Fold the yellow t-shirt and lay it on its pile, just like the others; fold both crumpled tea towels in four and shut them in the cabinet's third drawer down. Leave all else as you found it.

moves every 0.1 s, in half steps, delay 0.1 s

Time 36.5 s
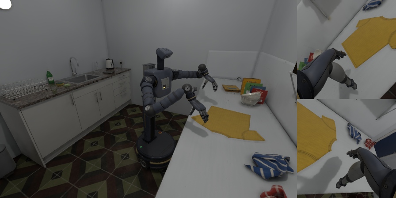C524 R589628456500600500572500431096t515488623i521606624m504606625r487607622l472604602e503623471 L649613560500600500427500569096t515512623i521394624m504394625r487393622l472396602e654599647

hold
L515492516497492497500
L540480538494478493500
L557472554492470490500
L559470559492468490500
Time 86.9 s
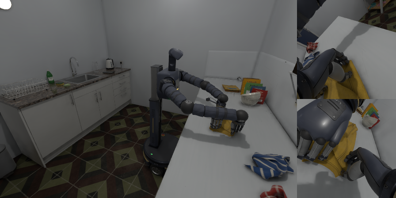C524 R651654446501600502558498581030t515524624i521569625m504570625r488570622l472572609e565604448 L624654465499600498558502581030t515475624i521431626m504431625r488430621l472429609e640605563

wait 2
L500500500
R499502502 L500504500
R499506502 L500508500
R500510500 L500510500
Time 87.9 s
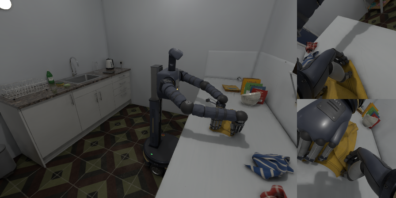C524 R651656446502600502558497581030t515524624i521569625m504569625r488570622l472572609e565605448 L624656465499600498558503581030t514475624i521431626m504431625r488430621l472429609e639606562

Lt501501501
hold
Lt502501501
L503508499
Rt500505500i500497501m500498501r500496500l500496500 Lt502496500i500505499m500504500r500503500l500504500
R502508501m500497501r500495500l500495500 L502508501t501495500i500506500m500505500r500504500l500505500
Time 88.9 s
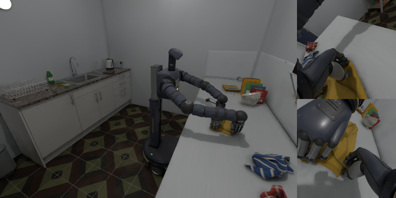C524 R652656448502600502558497581015t515531625i521561626m504562625r488562622l472564609e566605448 L625656466499600498558502581017t515470624i521438626m504438625r488436621l472437609e640606563

R505510504t500505500i500494500m500496501r500495500l500495500 L503508503t500496500i500506500m500505500r500504500l501506500
R504510506t500505500i500494500m500496501r500495500l501495500 L505508504t500496500i500506500m500505500r500504500l501506500
R506510507t500506500i500495500m500496501r500495500l501495500 L505508504t501495500i500507500m500505500r500504500l500506500
R506510505t500507499i500494499m500496500r500495500l500495500 L505508502t501495500i500507499m500505500r500504500l500506500
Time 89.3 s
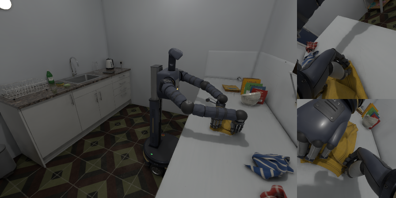C524 R653656449502600502558497581005t515534625i521554626m504555625r488556622l473558609e566605448 L625656467499600498558502581007t514466624i521444626m504444625r488441621l473444609e641606564

R505510504t500508499i500494499m500496500r500494500l500495500 L505508502t501495500i500508498m500505500r500504500l500506500
R503510503t499503499m500496500r500494500l500495500 Lt501495500i500507498m500505500r500504500l500505500
Ri500494499m500496501r500494500l500495500 Lm500506500r500504500
Rm500496500l500495500 Lt501499499i499502499m500506499r500504500
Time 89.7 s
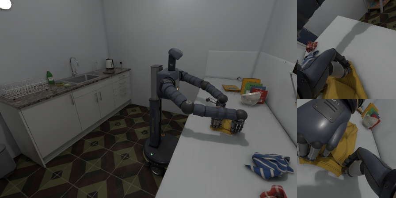C524 R653655450502600502558497581002t515534626i521552626m504551625r488550622l472553609e566605448 L626656467499600498558503581001t514464625i522448626m504448626r488445621l472450610e641606564

Rt500513496m500499499 L502510501t502482494i498511496m500506497r500507500
Rt502529489i499488495m500496497 Lt504467486i498519492m501509494
Rt505542480i498481490m501492495 Lt506457477i498526488m501512493
Rt505544476i497478488m501490494 Lm501512493
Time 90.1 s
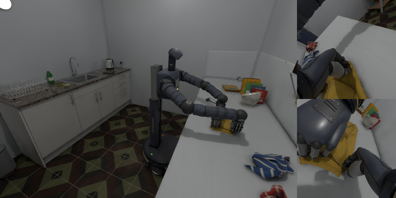C524 R654656450502600502558498581000t516536625i522551626m504550625r488547622l472549609e567605448 L626656467499600498558503581000t514463625i520448626m504449626r488452621l472451610e642606565

hold
Li498525488
hold
Rm501490495
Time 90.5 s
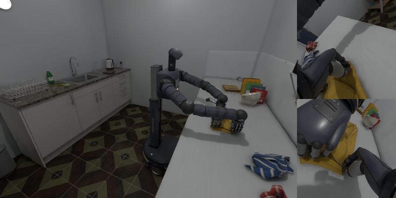C524 R654656450502600502558497581000t515538625i522552626m504550624r488547622l472548609e567605448 L626656467499600498558503581000t515462625i521448626m506449626r488453621l472451610e642606565

hold
R501504498 L502504501
R505484504 L506482507499500502500
R508460510e503476497 L510458511e520476518
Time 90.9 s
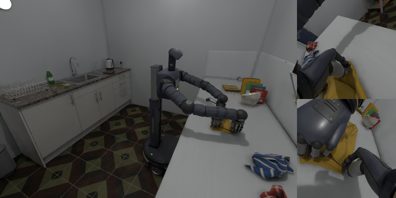C524 R654654450501600502558498581000t516539624i522552626m508550625r488547622l472548609e567605448 L626654468498600498558503581000t515462625i522449626m506449626r488453621l472451610e643606565

R510446516m497490494 L512446517497500501500e527462519
R511446518 L511448520497500501500e527458519
R512452521497500501500t505540477 L512452521e524470524
R513458519 L513458519498500504500e521478521
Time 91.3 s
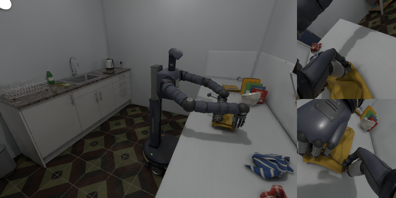C524 R656645453501600502558498581000t516539624i522552626m506550625r488547622l472548609e568600448 L628645471498600496558504581000t515462625i522449626m506448626r488453621l472451610e647600569

R508474510 L509474513
R503492503
hold
hold
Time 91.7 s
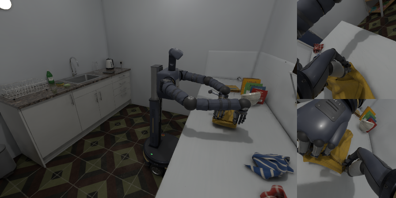C524 R657640455501600501558499581000t516539624i522552626m506550625r488547622l472548609e569597449 L630640473496600495558506581000t515462625i522448626m506448626r488453621l472451610e650596572

hold
hold
hold
hold
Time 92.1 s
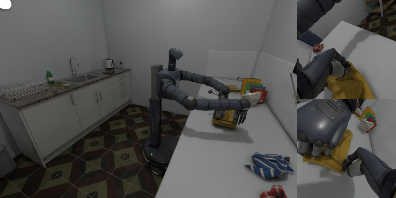C524 R657640455501600501558499581000t516539624i522552626m506550625r488547622l472548609e569597449 L630640473496600495558506581000t515462625i522448626m506448626r488453621l472451610e650596572

R501498503 L501498503
R508482512 L509482513
R516464523 L518464523
R520456529 L521458531497500501500e525476531
R520458533499500502500 L522460534e526476534
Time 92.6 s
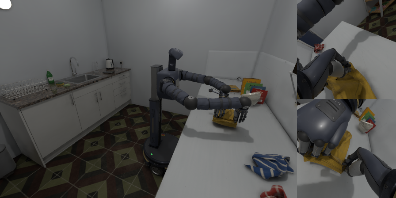C524 R659636457501600501558499581000t516539624i522552626m506550625r488547622l472548609e571596449 L632636475497600495558506581000t515462625i522448626m506448626r488453621l472451610e652595574

R523462532 L524462535499500502500e523480537
R525466533497500501500 L524464535499500502500e522484534
R526468536 L526468536497500503500e524488539
R526470540 L527472538
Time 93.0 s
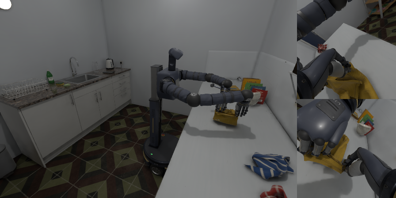C524 R664628464500600500558500581000t516539624i522552626m506550625r488547622l472548609e576592452 L637628482496600494558508581000t515462625i522448626m506448626r488453621l472451610e657590582

R526472540 L529474542
R527480538499500502500 L529478542499500502500
R528482539 L530480540
R529484542 L529486542499500502500
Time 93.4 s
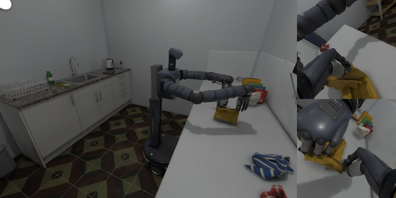C524 R670622474499600499558501581000t516539624i522552626m506550625r488547622l472548609e584588456 L644622492494599492557510581000t515462625i522448626m506448627r488453621l472451610e663589593

R529488542498500499500 L530490544
R529490542 L530492544499502502500
R529496542 L530496544497502503500
R529500542499500502500e532490527 L530500544e512504547
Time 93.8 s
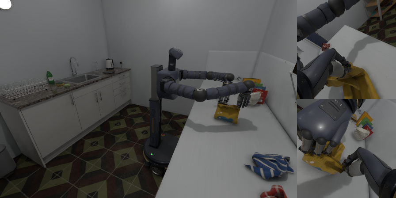C524 R677619483499600498558502581000t516539624i522552626m506550625r488547622l472548609e590587461 L650619501493599491558512581000t515462625i522448626m506448627r488453621l472451610e666591602

R529504542e529490528 L530504544e513502543
R529504542 L531506543499500502500e509508543
R528510541498500499500 L528510541
R528516541 L528516541499500502500
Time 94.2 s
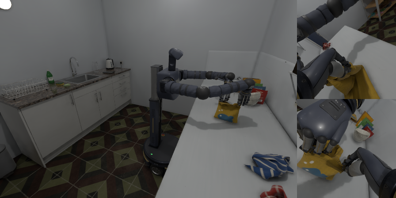C524 R683620492498600498558503581000t516539624i522552626m506550625r488547622l472548609e596585468 L657621511492599489558514581000t515462625i522448626m506448627r488453621l472451610e669592611

R527520538 L528520539497500501500
R525522537 L528522539
R526524536500500500500 L527524538499500502500
R524526535497500501500 L526528536499500502500
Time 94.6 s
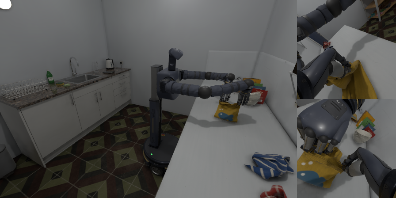C524 R689625500498600497558504581000t516539624i522552626m506550625r488547622l472548609e602588474 L663625519491599487557515580000t515462625i522448626m506448627r488453621l472451610e669597620

R523530532 L525532533497500501500e500516533
R521534531 L523534532497500501500
R520536529 L519536531
R519538526 L518538528499500502500
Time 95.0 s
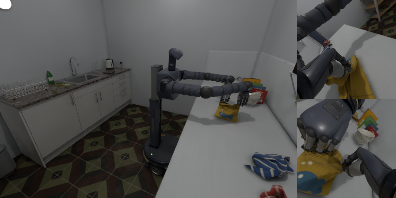C524 R693631506497600496558505581000t516539624i522552626m506550625r488547622l472548609e606590479 L668631526490599486557517580000t515462625i522448626m506448627r488453621l472451610e669600625

R516542523497500501500 L517540525499500502500
R516542523 L516544523497500501500
R512544521 L515546520497500501500
R511546518 L513546519
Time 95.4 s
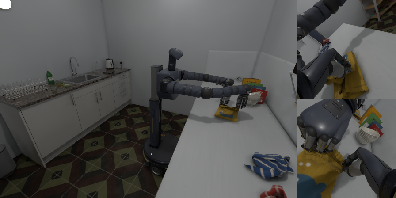C524 R698641512497600495558506581000t516539624i522552626m506550625r488547622l472548609e610595486 L672641532489598484557519580000t515462625i522448626m506448627r488453621l472451610e668607631

R511546514e511514525 L510546516499500502500e496518514
R508544510499500502500 L508542512497500501500
R504526506 L506526507
L501510503
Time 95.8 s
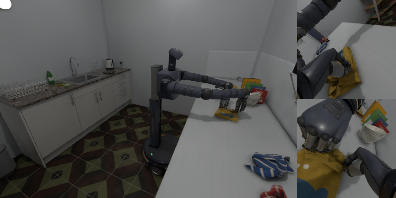C524 R700650515496600494558507581000t516539624i522552626m506550625r488547622l472548609e612598491 L674650535488598483557521580000t515462625i522448626m506448627r488453621l472451610e667610633

hold
hold
hold
hold
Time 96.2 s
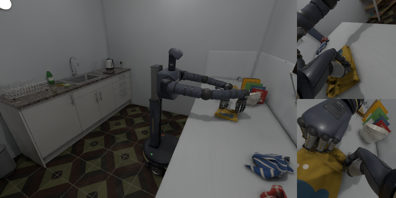C524 R700650515496600494558507581000t516539624i522552626m506550625r488547622l472548609e612598490 L674651535488598483557521580000t515462625i522448626m506448627r488453621l472451610e667610633

R502502501
hold
hold
hold
